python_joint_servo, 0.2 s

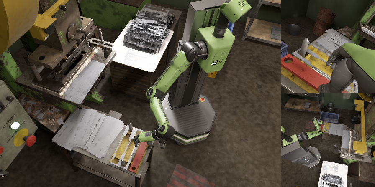R joints 15 45 87 -112 108, 417 -569 712, 9 -16 -98, -52 -85 10, 52, tips 15 13 124, 21 80 125, 4 80 125, -13 80 122. Torso joints 528. Base. Camera 948 -753 1978, -58 18 -79, 28 96 1
arm.servo_j([0.263, 0.788, 1.527, -1.959, 1.880])
arm.gripper.move(0.052)
arm.move_thumb(0.015, 0.013, 0.124)
arm.move_index(0.021, 0.080, 0.125)
arm.move_middle(0.004, 0.080, 0.125)
arm.move_ring(-0.013, 0.080, 0.122)
torso.move(0.528)
base.move(0.000, 0.000, 0.000)

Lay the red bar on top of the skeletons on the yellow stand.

arm.servo_j([0.278, 0.763, 1.447, -1.934, 1.976])
arm.move_index(0.021, 0.081, 0.125)
arm.move_ring(-0.013, 0.081, 0.122)
